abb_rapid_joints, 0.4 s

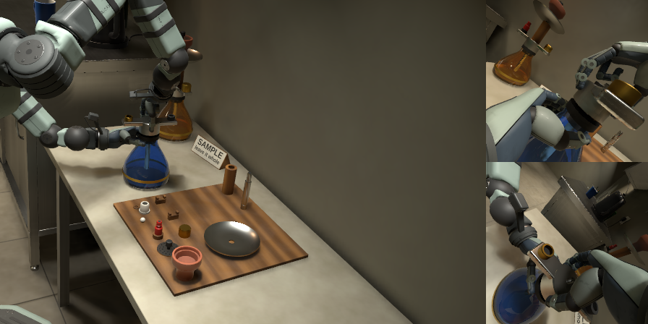R joints 130 4 -29 115 -52 2 -57, 466 -238 184, 1 -1 -100, 70 71 0, 51, tips 13 6 105, 21 69 105, 5 71 105, -9 36 47. L joints 56 -6 53 57 -48 15 -13, 475 -238 125, -1 -100 1, -100 1 -1, 46, tips 16 -4 104, 18 -61 105, 4 -65 105, -10 -72 102. Torso joints 726. Base. Camera -751 -937 834, 84 28 -46, 39 -91 15
T_ROB_R: MoveAbsJ [130.4,3.9,-28.9,114.6,-51.8,2.4,-57.4], vmax, fine, tool0;
T_ROB_R: g_MoveTo 51.0;
T_ROB_R: Set_thumb [12.7,6.2,104.6];
T_ROB_R: Set_index [20.8,68.9,105.3];
T_ROB_R: Set_middle [4.8,70.5,105.4];
T_ROB_R: Set_ring [-8.6,36.2,46.6];
T_ROB_L: MoveAbsJ [56.4,-6.4,52.8,57.1,-48.4,15.5,-13.4], vmax, fine, tool0;
T_ROB_L: g_MoveTo 46.1;
T_ROB_L: Set_thumb [16.2,-4.3,104.4];
T_ROB_L: Set_index [17.5,-61.3,105.4];
T_ROB_L: Set_middle [3.7,-64.7,105.2];
T_ROB_L: Set_ring [-9.7,-72.0,101.9];
Set_torso [726.0];
Set_base [0.0,0.0,0.0];

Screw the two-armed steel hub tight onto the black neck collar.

T_ROB_R: MoveAbsJ [131.5,3.3,-28.4,117.1,-49.8,6.2,-53.6], vmax, fine, tool0;
T_ROB_R: g_MoveTo 54.4;
T_ROB_R: Set_thumb [12.4,3.7,104.6];
T_ROB_R: Set_index [20.2,70.6,105.4];
T_ROB_R: Set_middle [4.9,71.5,105.4];
T_ROB_R: Set_ring [-8.6,36.2,46.5];
T_ROB_L: MoveAbsJ [56.3,-6.2,52.7,57.0,-47.7,15.7,-13.2], vmax, fine, tool0;
T_ROB_L: g_MoveTo 31.0;
T_ROB_L: Set_thumb [15.5,-49.0,91.5];
T_ROB_L: Set_index [16.9,-37.9,97.6];
T_ROB_L: Set_middle [3.6,-52.9,101.2];
T_ROB_L: Set_ring [-10.1,-65.4,101.4];
Set_base [0.0,0.2,0.0];
